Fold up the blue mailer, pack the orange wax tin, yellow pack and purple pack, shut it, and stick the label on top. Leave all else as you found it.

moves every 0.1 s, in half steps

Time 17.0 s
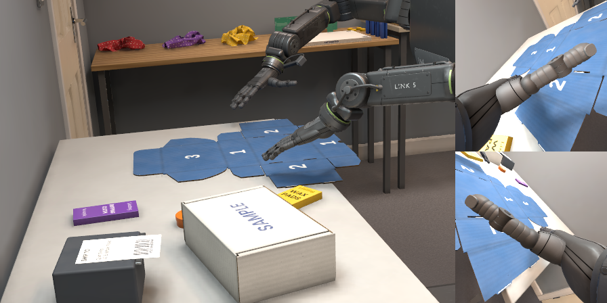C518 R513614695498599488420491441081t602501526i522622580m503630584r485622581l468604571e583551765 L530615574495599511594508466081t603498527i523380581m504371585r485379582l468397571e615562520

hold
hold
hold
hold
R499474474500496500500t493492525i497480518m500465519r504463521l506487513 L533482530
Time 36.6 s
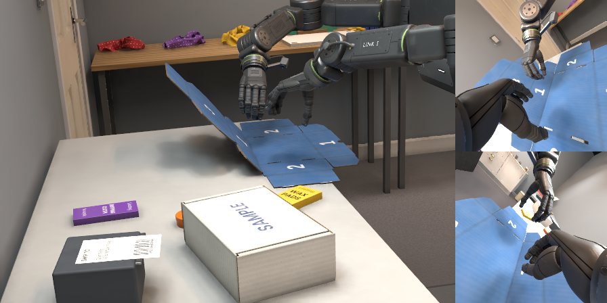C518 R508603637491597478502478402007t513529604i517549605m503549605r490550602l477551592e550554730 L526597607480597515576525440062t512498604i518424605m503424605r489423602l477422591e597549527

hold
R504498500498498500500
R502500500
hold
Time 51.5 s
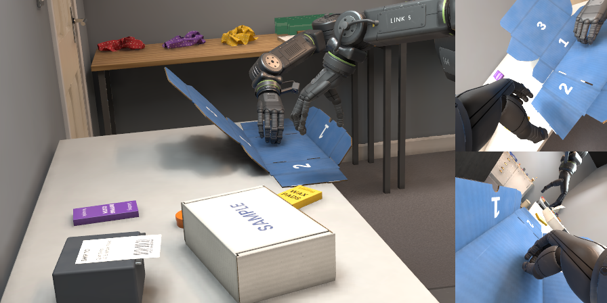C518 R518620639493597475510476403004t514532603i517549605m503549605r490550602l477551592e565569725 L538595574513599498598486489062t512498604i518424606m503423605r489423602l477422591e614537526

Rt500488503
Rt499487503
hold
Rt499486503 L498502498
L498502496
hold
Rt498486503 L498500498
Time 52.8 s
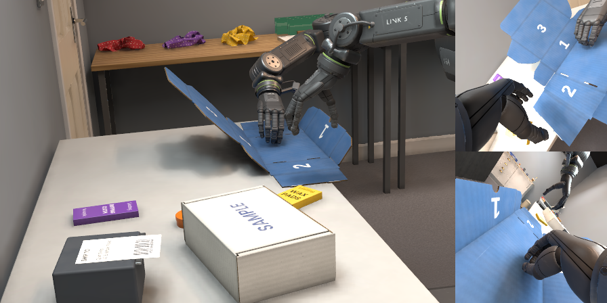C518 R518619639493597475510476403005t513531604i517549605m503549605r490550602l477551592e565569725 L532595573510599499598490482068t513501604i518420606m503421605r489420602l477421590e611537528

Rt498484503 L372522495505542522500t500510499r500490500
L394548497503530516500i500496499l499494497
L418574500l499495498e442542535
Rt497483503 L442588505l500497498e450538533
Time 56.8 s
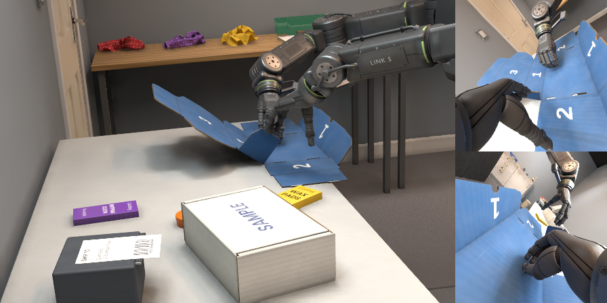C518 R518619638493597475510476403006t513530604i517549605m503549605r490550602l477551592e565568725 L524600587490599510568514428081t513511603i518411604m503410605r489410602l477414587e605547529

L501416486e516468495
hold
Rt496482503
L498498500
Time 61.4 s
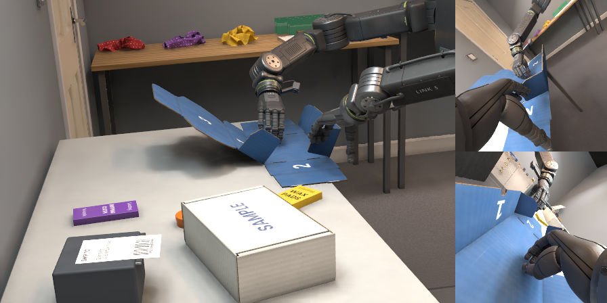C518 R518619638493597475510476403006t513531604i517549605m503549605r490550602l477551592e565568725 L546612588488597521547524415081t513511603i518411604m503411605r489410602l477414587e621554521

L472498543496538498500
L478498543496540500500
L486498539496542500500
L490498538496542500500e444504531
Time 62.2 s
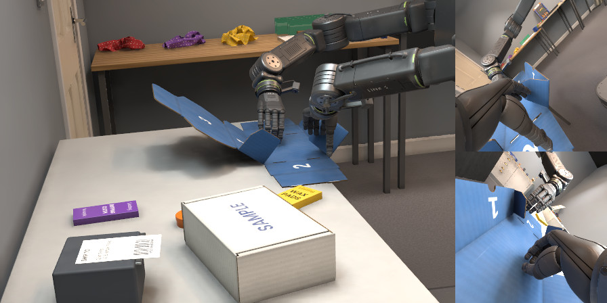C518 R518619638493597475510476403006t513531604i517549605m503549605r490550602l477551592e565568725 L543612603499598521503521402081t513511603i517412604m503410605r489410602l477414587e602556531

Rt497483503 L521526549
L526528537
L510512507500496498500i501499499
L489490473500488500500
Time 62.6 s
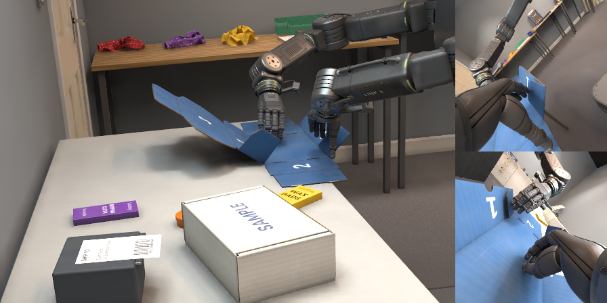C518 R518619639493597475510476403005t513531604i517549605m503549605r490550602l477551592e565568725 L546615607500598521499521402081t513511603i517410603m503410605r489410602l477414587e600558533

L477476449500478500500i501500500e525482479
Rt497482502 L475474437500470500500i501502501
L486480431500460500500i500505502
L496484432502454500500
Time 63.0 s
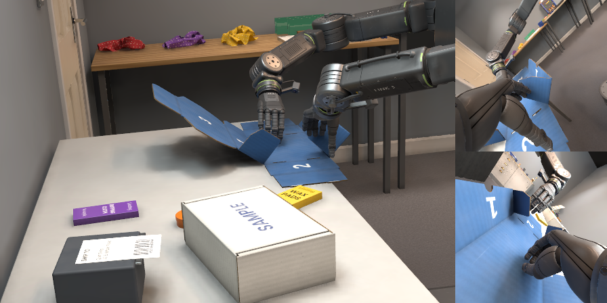C518 R518619638493597475510476403006t513531604i517549605m503549605r490550602l477551592e565568725 L543611597496598521516521404081t513511603i518412604m503410605r489410602l477414587e605556529

L503468438502458500500i499500500
Rt497482503 L507444448502468500500
L504412462502480500500
L503396474e533460488
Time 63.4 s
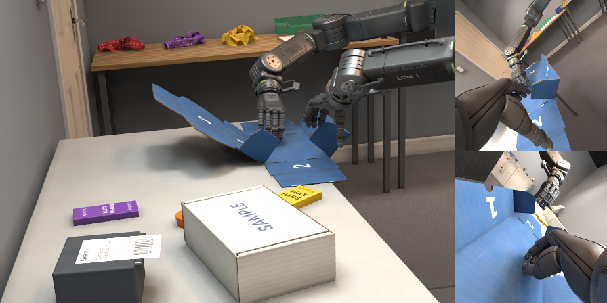C518 R518619638493597475510476403006t513530604i517549605m503549605r490550602l477551592e565568725 L544601589492597521533522408081t513511603i517412604m503410605r489410602l477414587e615553523

Re500506496 L501418486i500499500e518468495
L500454494
L498484500
hold
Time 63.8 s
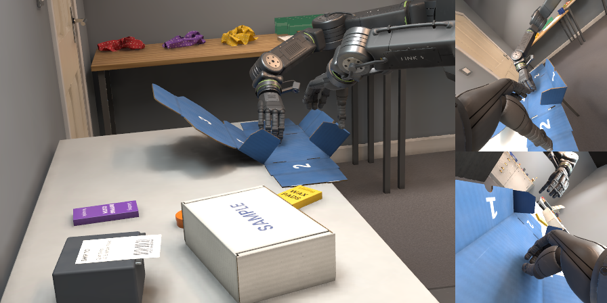C518 R519619638493597475510476403006t513531604i517549605m503549605r490550602l477551592e565568725 L544593587492597521534522409081t513511603i517411604m503410605r489410602l477414587e618549522

hold
hold
R500480504t498475501i500506500m500507500r500506500l500506500 L475504527498502502500t500495501i500508501m500506500r500505500l500505503
R497436510t498467499i500512500m500512500r500509500l501509500 L449504553496502506500t500489501i500514501m500511500r500511500l500510505
R494394530t499460497i500516500m500517500r500513500l500513500 L430504576494502508500t500489501i500514501m500512500r500511500l500510505
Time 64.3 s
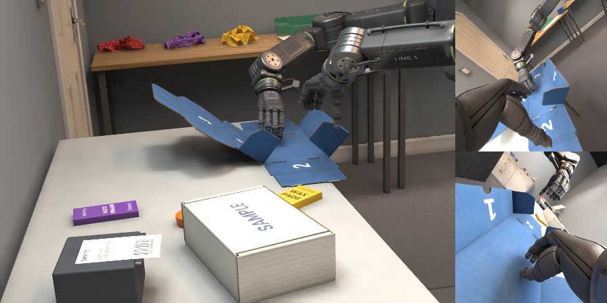C518 R518618638494597476510476403017t511522606i517552605m503552605r490552602l477554592e565566725 L542593589492597521533522408081t513508604i517415605m503413605r489413602l477416588e614548524

R495374550498502500500t501482497i500518500m500518500r500515500l499518500e512438541 L428502584491502510500t500487500i500512500m500512500r500511500l500511503
R497384566500508500500t501495499i500518500m500518500r500519500l500517499e518436549 L429500586493500510500t500488500i500512500m500512500r500511500l500512501
R492406574504518496500t501499501i500518500m500519500r500516501l500516497 L432500581493500510500t500488500i500511500m500512500r500511500l500511500e417488566
R486438579506536492500t501495500i500518499m500519500r500521500l501513495 L449502557t500487500i500512500m500512500r500511500e441492551
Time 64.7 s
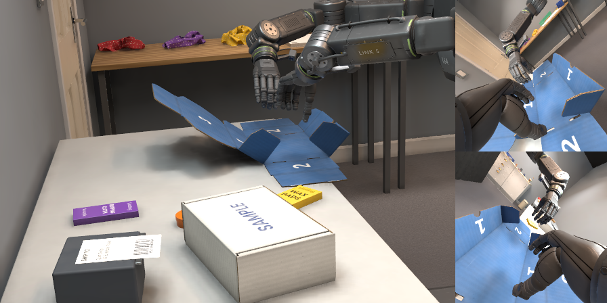C518 R517598648493597476506476403068t512496604i517576606m503576605r490574603l476576591e568556733 L528594604487598516532520407047t513491604i517434605m503430605r489429602l477434593e600546534

R480460581511550491500t501493500l500511495 L472500533t500489500i500512500m500512500r500512500l500506499
R480476583511558489500r500511499l500508496 Lt500490500i500513500m500512500r500512500l500510500
R480480581513560489500 L502498502500500502500t500490500i500507500m500512500r500513500l500511500
R480482583513562489500 Lt500490500i500506500m500505500l500505500
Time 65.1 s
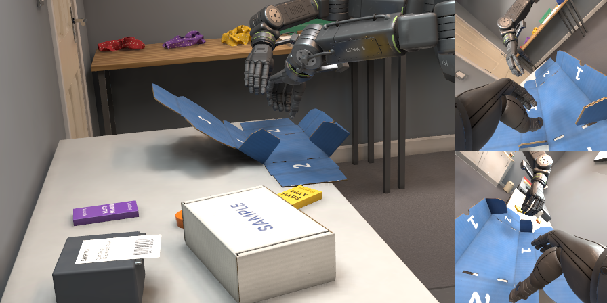C518 R513592662493598484475483405081t513489603i518589604m503589605r490590602l477587586e574548742 L524594608486598515531519407020t513479605i517447606m503445606r489443603l477444592e596545537

R476484583513562489500 Lt500496500m500506500r500506500l500504500
R476484583513564489500 Lt500496500i500503500r500504500
R476484583513564489500e525456517 Lt500497499i500504499m500502499
R478484583513564489500 L502500500t501484495i500509497m500504498
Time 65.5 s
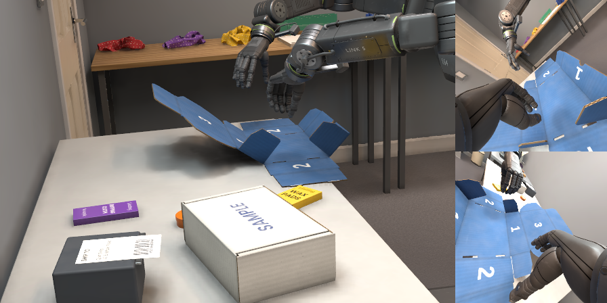C518 R509590676496600493442492419081t513489603i518589604m503589605r490590602l477588586e579542747 L524594608486598515531519407010t513473605i517451606m503450605r489450603l477448592e596545537

R478484579513560489500 Lt500498499i500501499m500501499
R485488557510542493500 Lt501490497i500504498m500504499
L502502506t502486494i500507497m500505499
L496518542t502483492i500509496m500505498
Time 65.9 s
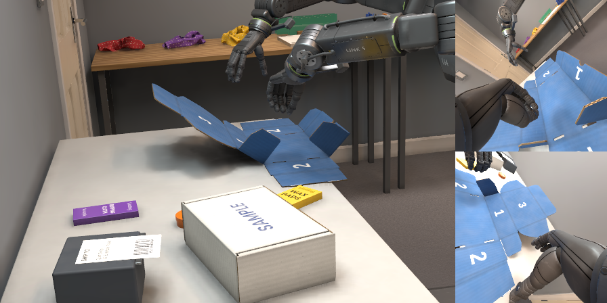C518 R506588687500600499422499437081t513489603i518589604m503589605r490590602l477588586e581537749 L524594608486598515531519407000t513463602i518455604m503454604r489451603l477448592e596545537

L490536580t499507503i500496502m500497502
L487558605
R502500500500500500500 L486572607m500496502e436522573
R502500500 L490594586e447532565
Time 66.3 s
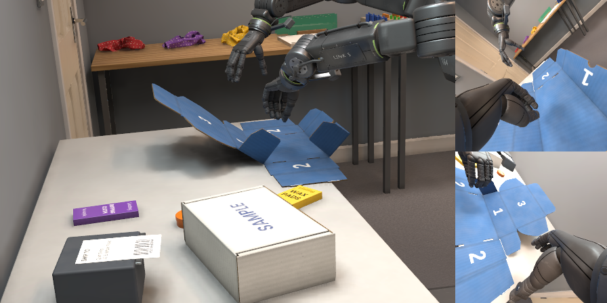C518 R506588687500600500422500438081t513489603i518589604m503589605r490590602l477588586e581537749 L522602622486598515531519407004t512469604i518452605m503451605r489451603l477448592e588547546

R498504498 L495606560e459546552
R472534493 L498594532e474552533
R443566487 L501568512
R431592482 L502542502
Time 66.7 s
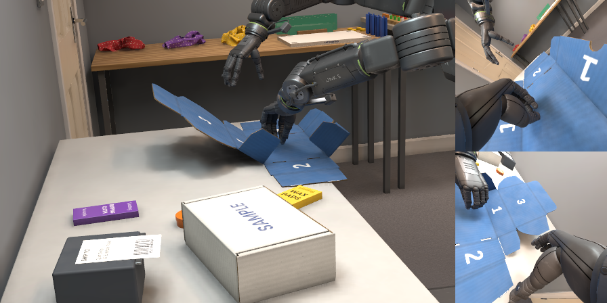C518 R502592686500600500422500438081t513489603i518589604m503589605r490590602l477588586e578538746 L521617630486598515531519407006t512470605i518451606m503451605r489451603l477448592e583554552

R435602481 L502530498
R451600479 L502522500
R465592478 L504526500t500502500
R479574471e472532459 L502526502
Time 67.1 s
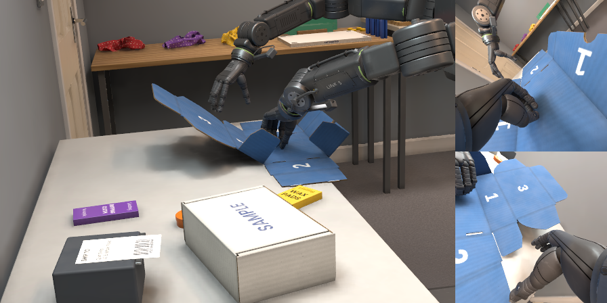C518 R493608683500600500422500437081t513489603i518589604m503589605r490590602l477588586e570547738 L521620630485598515531519407003t511467604i518451606m503451605r489451603l477448592e582556552

R492556466e478518465 Lt502504501
R497532472 Lt502506502
Lt503507503
R498506494 Lt503508503
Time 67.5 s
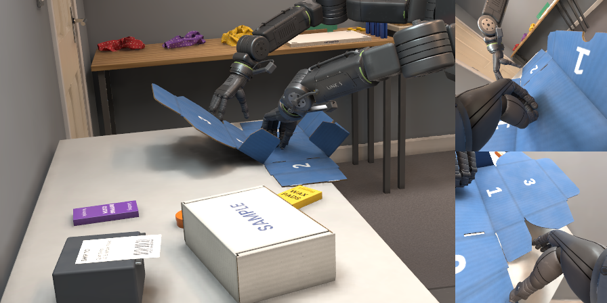C518 R492615678500600500422500438081t513489603i518589604m503589605r490590602l477588586e568550733 L521620629485598515531519407002t512466602i518451606m503451605r489451603l477448592e582556552

Lt503509503
hold
Lt503510504
R500500502 Lt503510504
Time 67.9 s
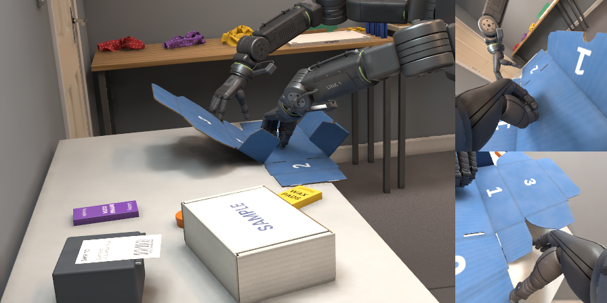C518 R492616678500600500422500438081t513489603i518589604m503589605r490590602l477588586e568550733 L521620630485598515531519407004t512467603i518451606m503451605r489451603l477448592e582556553

Lt504511504
hold
Lt504512503
Lt504512503
Lt504513503
hold
Lt504514502
hold
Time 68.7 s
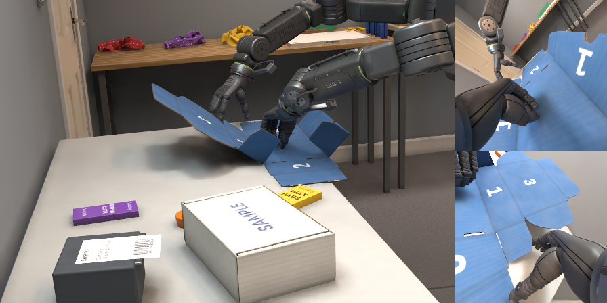C518 R492615678500600500422500438081t513489603i518589604m503589605r490590602l477588586e568550733 L521619630485598515531519407005t512468604i518451606m503451605r489451603l477448592e582556553

Lt505514502
Lt505515503
Lt505515503
hold
hold
Lt505516503
hold
hold
hold
Lt506517503
hold
hold
hold
Lt506518503
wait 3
Lt506518503
R500500500
R514498503500498500500
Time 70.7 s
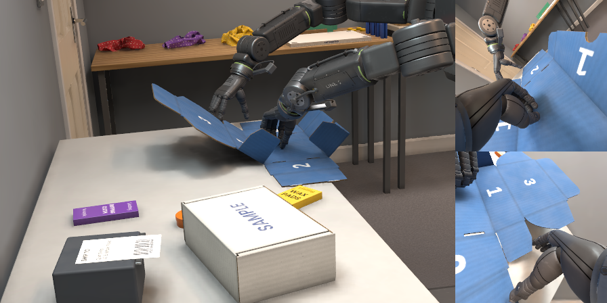C518 R492615678500600500422500438081t513489603i518589604m503589605r490590602l477588586e568550733 L521619630485598515531519407006t512470604i518451606m503451605r489451603l477448592e582556553

R534492510498496502500
R549486515496490504500 Lt506519503
R555480519494484506500
R560484511494474506500
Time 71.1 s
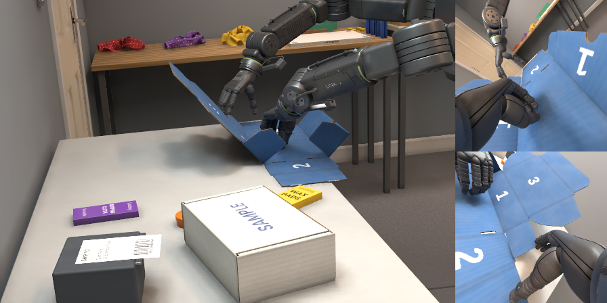C518 R498613680497600498425496434081t513489603i516593603m503589605r490590602l477588586e572548740 L521619630485598515531519407006t513470604i518451606m503451605r489451603l477448592e582556553

R562488503492466508500i502495502
R557494489492458508500
R547496474492456508500i503494502
R534494462492458506500i503496501 Lt507518503
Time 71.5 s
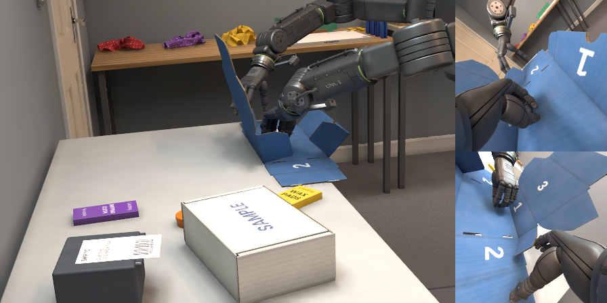C518 R508610679493599491442489419081t513489603i517587605m503589605r490590602l477588586e577551748 L521619630485598515531519407006t512470604i518451606m503451605r489451603l477448592e582556553

R527496451494466504500i503498501
R517498443496478502500i503501500e485504481
R511502438498494500500e477488471
R503502434500512500500i501502499
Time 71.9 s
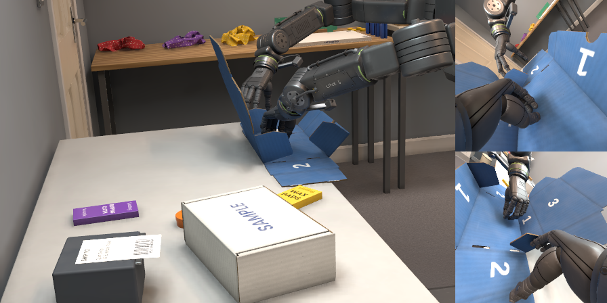C518 R511610669493599488452486414081t513489603i519585605m503589605r490590602l477588586e576552745 L520619630485598515531519407006t512470604i518451606m503451605r489451603l477448592e582556553

R502506432500526498500i501503499
R497510434500534500500i500504498
R495516436500534500500
R489522441500528500500i500504498e469488446 Lt507517503
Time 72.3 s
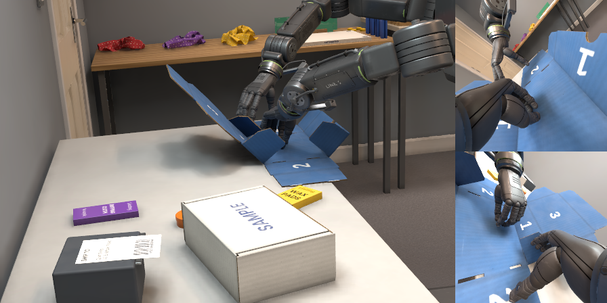C518 R510612660491599490439486422081t513489603i519588604m503589605r490590602l477588586e571545737 L520619630485598515531519407006t513470604i518451606m503451605r489451603l477448592e582556553

R481526447498520500500i500501500e470514452
R487516479498506500500i499500500
R501496518498490500500i499499501m500502500
R511480553500476500500
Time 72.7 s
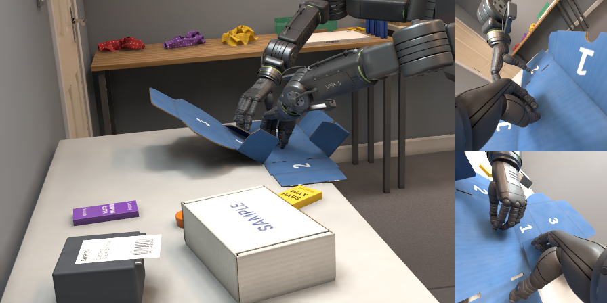C518 R509614656491599489435486425081t513489603i518589604m503590605r490590602l477588586e568546733 L520619630485598515531519407005t513469604i518451606m503451605r489451603l477448592e582556553

R514474569500468500500
R510478575500466500500 Lt507519502
R504482576500466500500
R500468570500474500500m500499500 Lt507518502
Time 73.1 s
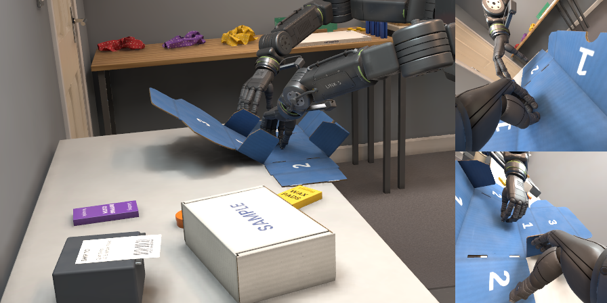C518 R511610668493599488450486414081t513489603i518589604m503590605r490590602l477588586e574550743 L520619630485598515531519407006t513470604i518451606m503451605r489451603l477448592e582556553

R497446558500482500500 Lt506518503
R498416544 Lt506517503
R496394530e517462515
R497410516
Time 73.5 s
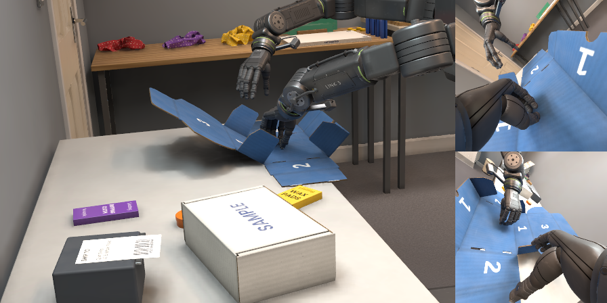C518 R510596676493599488455486412081t513489603i518589604m503589605r490590602l477588586e578549748 L520620630485598515531519407006t513470603i518451606m503451605r489451603l477448592e582556553

R498446508
R500480502
Lt506516504
hold
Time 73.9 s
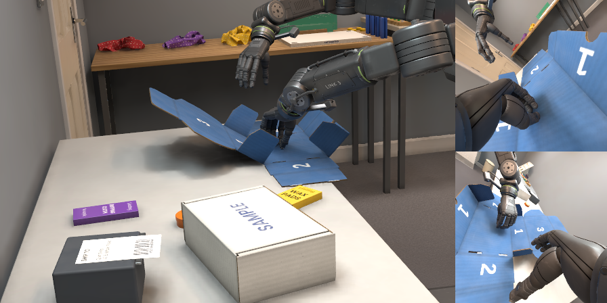C518 R510591676493599488455486412081t513489603i518589604m503589605r490590602l477588586e579546749 L520619630485598515531519407006t513470603i518451606m503451605r489451603l477448592e582556553

hold
Lt505516503
hold
R496504498
R494504498
hold
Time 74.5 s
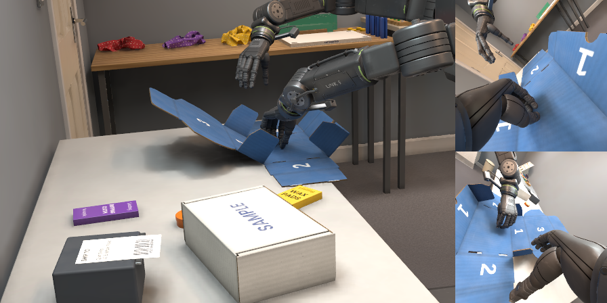C518 R510592676493599488455486412081t513489603i518589604m503589605r490590602l477588586e579546749 L521619630485598515531519407006t512469604i518451606m503451605r489451603l477448592e582556553

R496502500
Lt504516503
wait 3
Lt504516502
hold
hold
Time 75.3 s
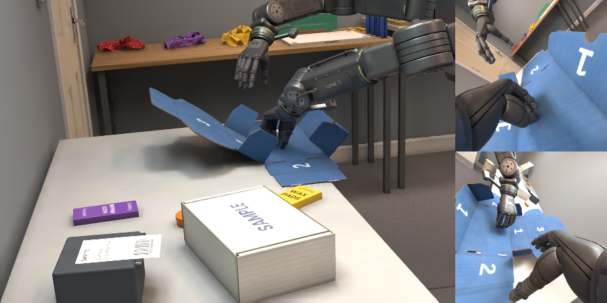C518 R510592676493599488455486412081t513489603i518589604m503589605r490590602l477588586e579546748 L521619630485598515531519407006t512470604i518451606m503451605r489451603l477448592e582556553

hold
hold
Lt503516503
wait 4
Lt504515504
hold
hold
hold
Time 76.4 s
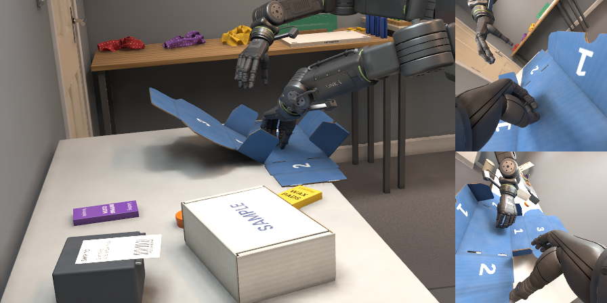C518 R510592676493599488455486412081t513489603i518589604m503589605r490590602l477588586e579546748 L521619630485598515531519407005t512469604i518451606m503451605r489451603l477448592e582556553

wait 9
R539510514496492500500 Lt503516502
R583518530494484502500
R616526542492476502500
R628526547492474502500e592528577
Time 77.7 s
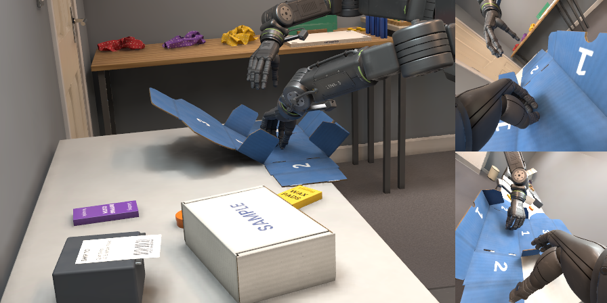C518 R520594680493599485462483409081t513489603i518589604m503589605r490590602l477588586e586549756 L521620630485598515531519407006t512469603i518451606m503451605r489451603l477448592e582556553

R630528547492474502500e597524569 Lt503516503
R632526545492474502500
R632528545492474502500
R628532543492474500500
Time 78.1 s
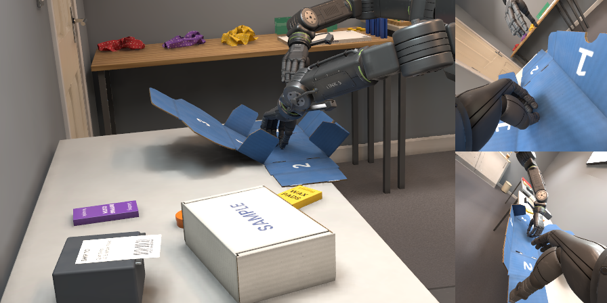C518 R541598687494598479475479405081t513489603i518589604m503589605r490590602l477588586e603553767 L521620630485598515531519407006t512470603i518451606m503451605r489451603l477448592e582556553

R606556536494480500500
R581586524 Lt504515504
R545612512498494498500
R520620503
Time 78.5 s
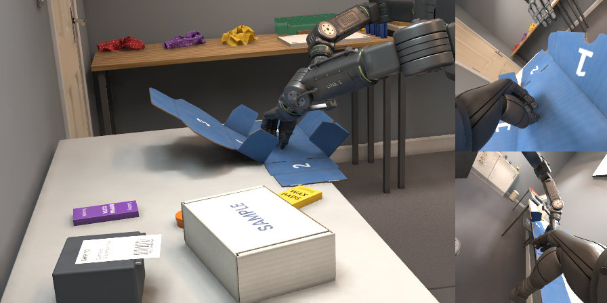C518 R556610692495597476484476404081t513489603i518589604m503589605r490590602l477588586e614557771 L521619630485598515531519407006t511470604i518451606m503451605r489451603l477448592e582556553

R504590500 Lt505515503
R498550500
R498518500
L502528498
